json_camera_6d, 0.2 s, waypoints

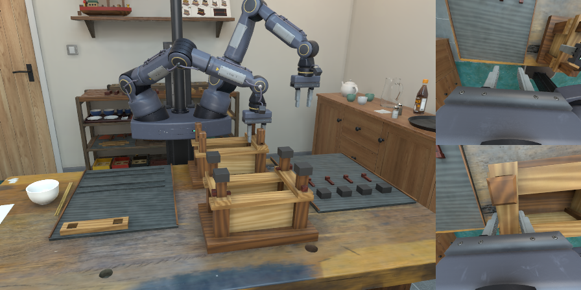R 157 -25 1293, -1 94 34, -98 5 -17, 43. L 362 -174 1325, 0 94 33, -98 6 -17, 40. Base. Camera 562, 0 -94 -34
{"right": {"position": [0.157, -0.025, 1.293], "rotation": [0.174, 0.333, -0.927, -0.985, 0.052, -0.166], "gripper": 0.043}, "left": {"position": [0.362, -0.174, 1.325], "rotation": [0.177, 0.325, -0.929, -0.984, 0.058, -0.167], "gripper": 0.040}, "base": [0.000, 0.000, 0.000]}

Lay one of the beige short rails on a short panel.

{"right": {"position": [0.157, -0.025, 1.293], "rotation": [0.174, 0.333, -0.927, -0.985, 0.052, -0.166], "gripper": 0.056}, "left": {"position": [0.361, -0.174, 1.325], "rotation": [0.177, 0.326, -0.929, -0.984, 0.059, -0.167], "gripper": 0.040}, "base": [0.000, 0.000, 0.000]}
